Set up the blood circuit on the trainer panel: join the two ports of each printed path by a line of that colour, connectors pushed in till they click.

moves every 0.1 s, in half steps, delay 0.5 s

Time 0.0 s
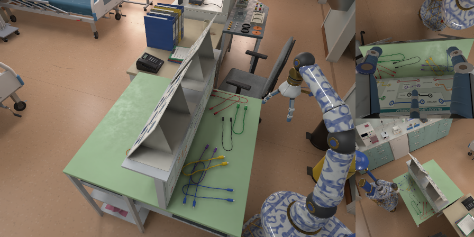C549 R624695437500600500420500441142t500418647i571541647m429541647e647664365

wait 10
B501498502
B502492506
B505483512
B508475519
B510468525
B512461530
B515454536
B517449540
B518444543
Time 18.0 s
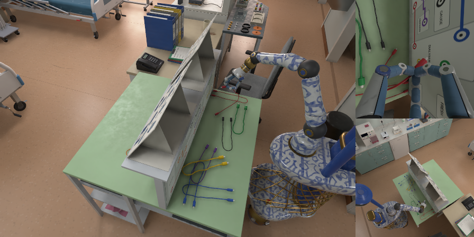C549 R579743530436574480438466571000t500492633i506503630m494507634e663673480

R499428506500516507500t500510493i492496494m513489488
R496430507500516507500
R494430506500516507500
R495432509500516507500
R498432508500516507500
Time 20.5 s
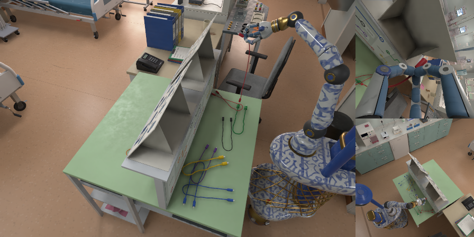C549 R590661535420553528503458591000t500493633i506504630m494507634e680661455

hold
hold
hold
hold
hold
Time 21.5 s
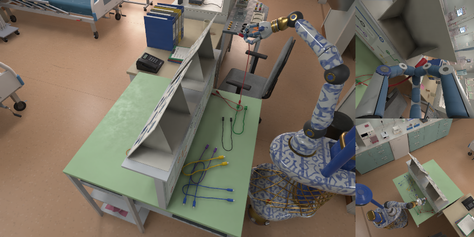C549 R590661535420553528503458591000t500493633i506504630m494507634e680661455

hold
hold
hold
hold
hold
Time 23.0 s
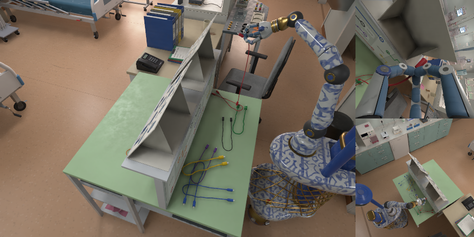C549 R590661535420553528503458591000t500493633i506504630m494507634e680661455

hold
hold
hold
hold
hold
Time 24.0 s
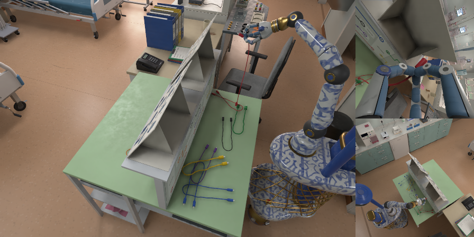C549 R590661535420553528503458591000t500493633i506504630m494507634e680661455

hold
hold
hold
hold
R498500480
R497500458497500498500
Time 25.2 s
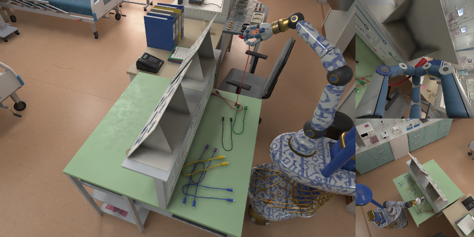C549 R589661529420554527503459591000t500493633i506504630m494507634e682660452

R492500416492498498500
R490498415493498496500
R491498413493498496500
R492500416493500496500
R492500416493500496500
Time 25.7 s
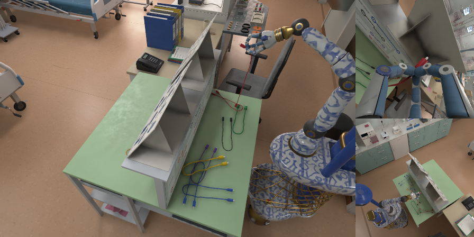C549 R587661506422557524502464593000t500493633i506504630m494507634e690659441

R492498416493498496500
R492498416493498496500
R491498418493500496500
R491500418493500496500
R491500418493498496500
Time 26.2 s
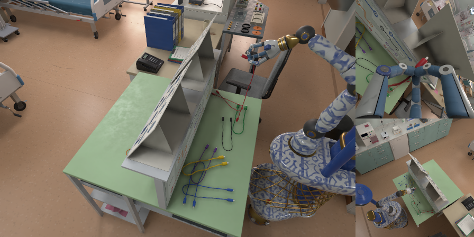C549 R585661482423561520500470595000t500493633i506504630m494507634e696660434

R491498418493498496500
R493500419493500496500
R492500420495500497500
R493498419495498497500
R492500420493498496500
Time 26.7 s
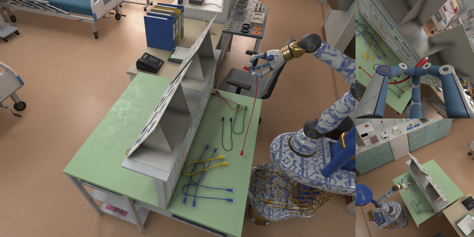C549 R583661458426565516499475597000t500493633i506504630m494507634e698661430

R492502420494500494500
R490504419493500496500
R490512427494498499500
R492536451494498499500
R493560477495500501500
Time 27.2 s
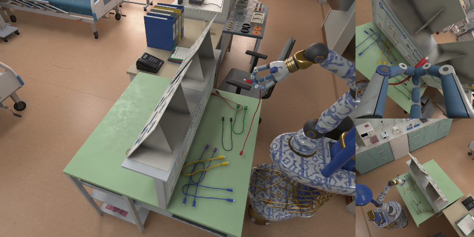C549 R581661435428568512498480598000t500493633i506504630m494507634e696661428

R495572504496500502500
R498570522496500502500
R499544521
R500514507
hold
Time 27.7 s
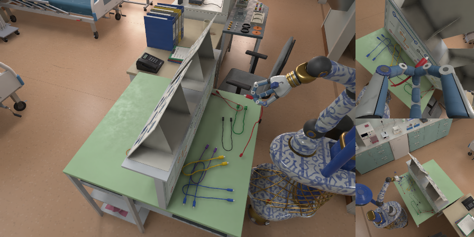C549 R579667417430571509498486599000t500493633i506504630m494507634e693660429

hold
Rt500513491i489494491m516487485
Rt500511492i491495493m514488487
R499514509499500502500
R495544527497500501500
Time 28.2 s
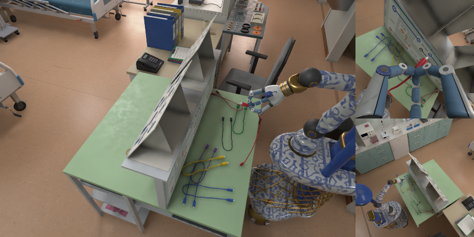C549 R579679420429570507498487599000t500493633i506504630m494507634e700662425

R495566544496500500500
R495572551497500498500t500512491i490494492m515487486
R495570555495500492500t500513490i489493490m516486484
R493566559495500481500t500514489i487492489m518485482
R491566562495500474500t500513490i488493490m517486484
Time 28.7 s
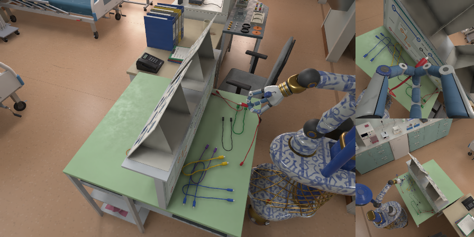C549 R578682422428569507498488599000t500493633i506504630m494508634e700662425

R492566560496500472500t500512491i490494492m515487486
R492566560496502472500t500511492i491495493m514488487
R492566560496502472500
R491568562498502473500
R491566562497502475500
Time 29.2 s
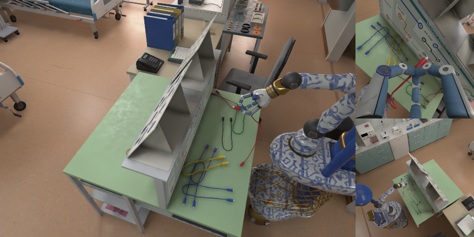C549 R577701436436576504497492600000t500493634i506504631m494507634e699661428

R494568561496502479500
R492570563498502487500
R494568561
R494568561498502499500t500513491i489494491m516487485
R495570562t500514489i488493489m517486483
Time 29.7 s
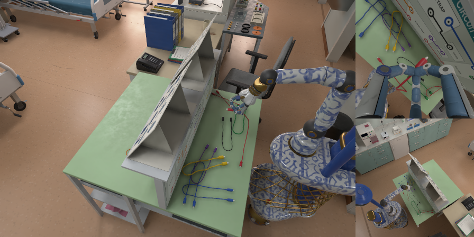C549 R575721453458591501497497600000t500493634i506504631m494507635e684660440

R494570564499502502500t500515488i486492488m519485481
R495570562499502502500
R495570562
R494570564500502500500e470522554
R492570563498502499500i486492487
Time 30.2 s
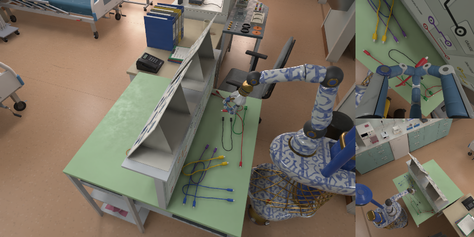C549 R573740470466594499498500600000t500493634i506504631m494508635e672662451

R491570565498502503500
R487568564499502513500
R485566561498502522500
R479562558496500530500
R474554555497500533500
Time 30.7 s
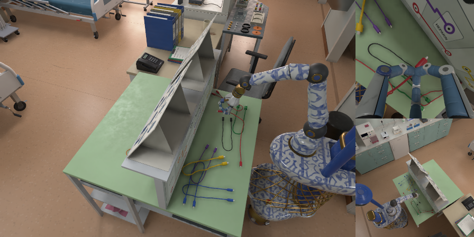C549 R571760488466594498499502600000t500493634i506504631m494508635e663666463

R473544549499502529500
R471538541499502521500
R471532536498500511500
R477522526499500506500
R489510510
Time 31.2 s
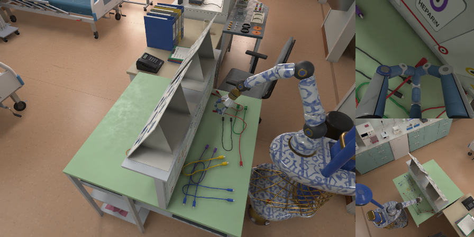C549 R566779505450587495499505600000t500493634i506504631m494508635e659676482

hold
hold
R500498500
hold
hold
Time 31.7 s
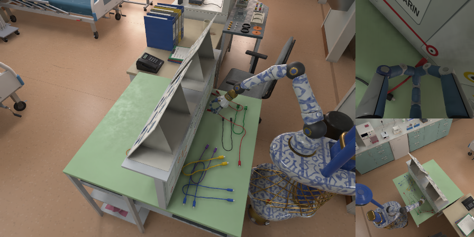C549 R558787514439579494500507600000t500493634i506504631m494508635e659688498

R500498500
hold
R500498500
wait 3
R496498500
R490498501499502497500
R490498501
R490498501499502497500
R490498501499502497500
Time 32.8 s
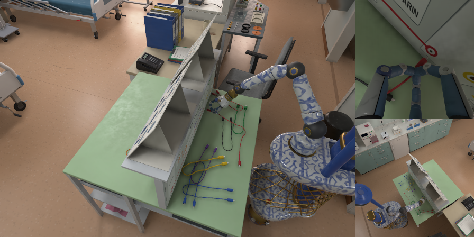C549 R558787514439579494500507600000t500493634i506504631m494508635e659688498

R488498500499502497500
R492498502
R493498503
R495500501
R495500501
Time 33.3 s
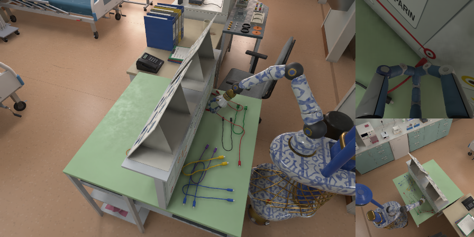C549 R556787514441580495501507600000t500493634i506504631m494508635e656688497

R493500503503502507500
R493502503505504515500
R493502503506506517500
R492502505507506520500
R498500499499498497500
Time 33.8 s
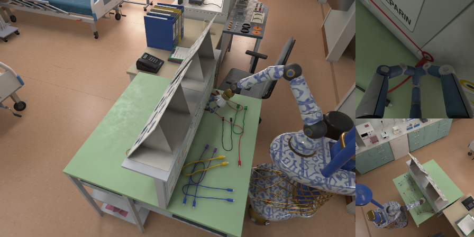C549 R554786515441581495502508600000t500493634i506504631m494508635e654689496

R500498500496496488500
hold
hold
hold
hold
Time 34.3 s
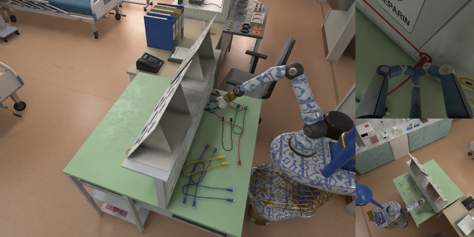C549 R554787515432573500505504600000t500493634i506504631m494508635e659691500

R500500500502500501500
R500498500504504509500
R500496500506506517500
R500494500507506520500
R500494500508506519500
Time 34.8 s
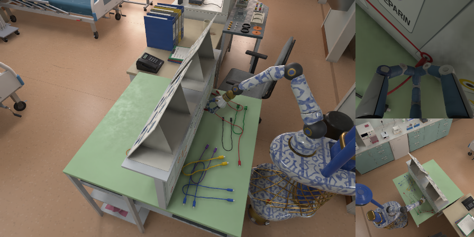C549 R553787515436577498503506600000t500493634i506504631m495508635e656689498

R496496502t500513490i488493490m517486484
R492498502t500514488i487492488m518485481
R488498504499500502500t500515488i486492487m519485480
R484500507
R481502508
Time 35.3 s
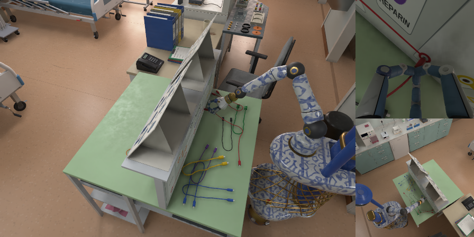C549 R554786515427568504507502600000t500493634i506504631m494508635e662691502

R479502508502500501500
R478500510
R476502509
R476500509
R473498510
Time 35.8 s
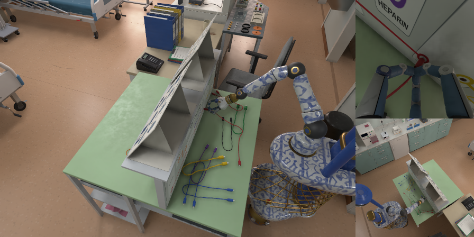C549 R553785515425566505508501600000t500493633i506503631m494507635e663693504

R472498511
R472498511
R469498512
R497500501500500500500
hold
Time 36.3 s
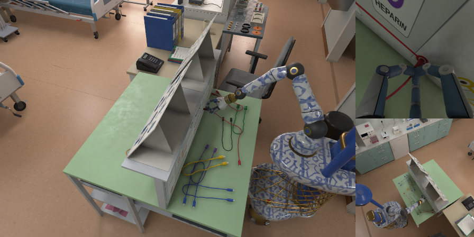C549 R552785515425566505508501600000t500493633i506503630m493507635e662694504

R495502501500500500500
hold
hold
hold
R497498501t500514489i488493489m519486482
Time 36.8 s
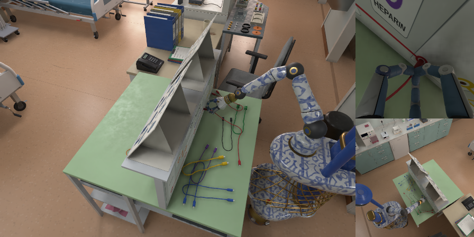C549 R551786516425566505508501600000t500492633i506503631m493507635e662693504

R500498500t500505494i496498495m509492490
R505498499t500493498i506503500m497499496
R509498496t500489499i510506502m491503498
R512496496t500488501i510506503m489503499
R516494496500498500500t500492501m489504501
R524490496t500498500m496502500
R531484491502496501500
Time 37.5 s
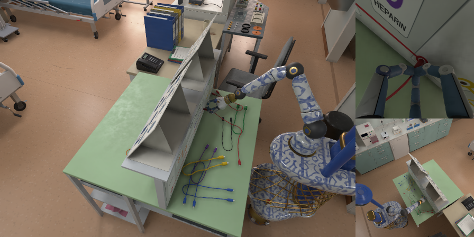C549 R551785516425566505508501600000t500492633i506503631m493507635e662693504

R545476480503490499500m502500500
R555466467502482497500
R556462445505472496500
R552464429508464495500
R543474421509454493500
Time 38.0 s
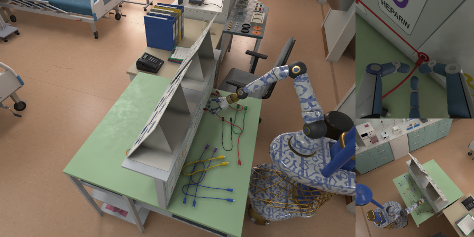C549 R555784515425566505507501600023t500480633i516509632m482510632e666692504

R533484417510448495500
R525492419510446495500
R521498422510446495500
R518500422511446497500
R518500422510446499500
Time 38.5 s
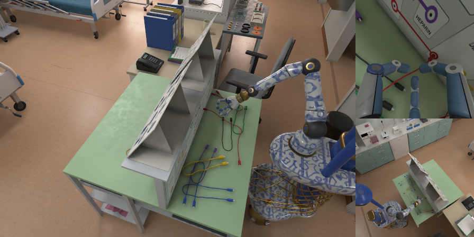C549 R569775503427568494487496599022t500481632i516509633m484510632e681684501

R518500422510446499500
R517498424510446499500
R517498424510448499500
R517500424511448502500
R516500423511446502500
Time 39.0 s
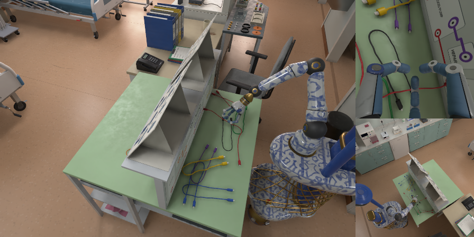C549 R577773480439573468442486580022t500481632i516509633m484510632e685684502

R517500424511448502500
R516504426510448503500e459518506
R517510424509448505500
R515528428507450504500
R516546430507454504500
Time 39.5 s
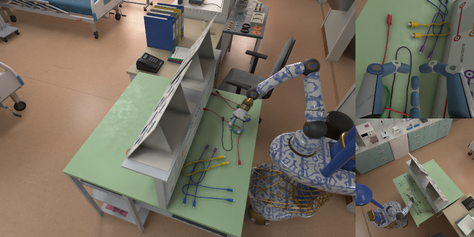C549 R583773458460577451411479540022t500481632i516509633m484510632e679687503

R513562447505464503500
R508568463503474502500
R505560475503482502500
R504548481503488502500
R503526490502494501500
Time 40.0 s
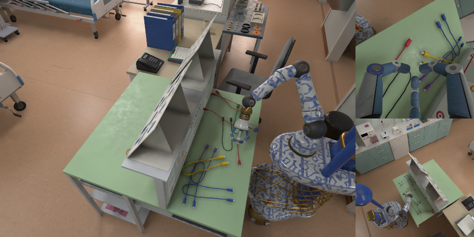C549 R589777437484581444404474490022t500481632i516509633m484510632e666691504

R502508497
hold
hold
hold
R501500498
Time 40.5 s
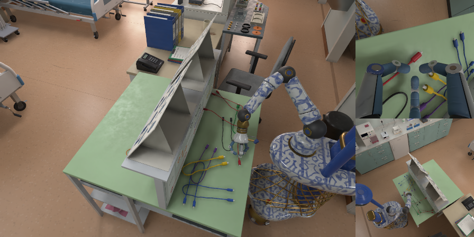C549 R592793427495583444410472466022t500481632i516509633m484510632e651699503

R501502494
R502504492
R502504492
R502502492
R502502492502502501500
R502504492
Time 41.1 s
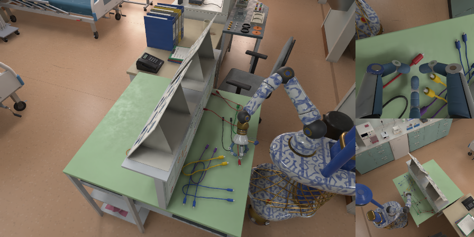C549 R592794426496583444410472466022t500481632i516509633m484510632e651699503

R502504492
R500504496
R501506498
R501506498
R501506498
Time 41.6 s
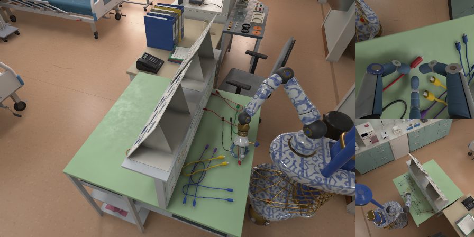C549 R593795424495583445410472466022t500481632i516509633m484510632e649698501

R500506500
R500504500
R500504500
R500506500
R500506500
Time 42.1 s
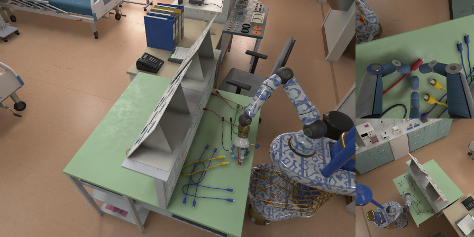C549 R593797423495583445410472466022t500481632i516509633m484510632e648699501

R500504500
R502504501
R500506500t500502500i498499500m502498500
R500500500t500504501i496498500m504497500
Rt500504501
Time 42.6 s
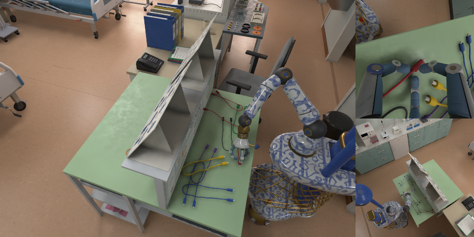C549 R593798423495583445410472466022t500481632i516509633m484510632e647699501

Rt500504500i496498500m504497500
Rt500504500i500501500m504498500
Rt500504500m504498500
Rt500504500i501500500m504498500
Rt500499500m504497500
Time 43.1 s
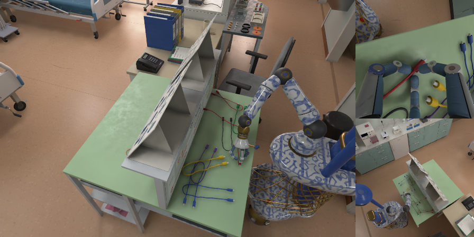C549 R593799423495584445410473466017t500484633i514508633m486508633e647699500

R500502500t500500499i499499499m501499499
R500504500t500503498i495498498m503498497
Ri494497497m504497496
Rt500504498
Rm504497497
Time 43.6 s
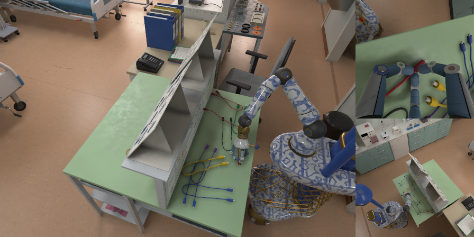C549 R593799423495583445410472466009t500489633i514509633m491506633e647700501

R500500500
R500494500t500504498i496498499m505496496
R500488500t500505497
R500482500i496498499m506496495
R500478500
R500476500t500503498i500500501m504496497
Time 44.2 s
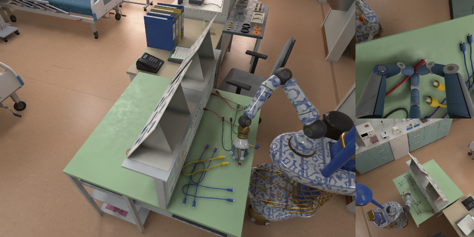C549 R593799423495583445410472466007t500490632i512507630m492505632e647700501

R500478500
R500486500
hold
hold
hold
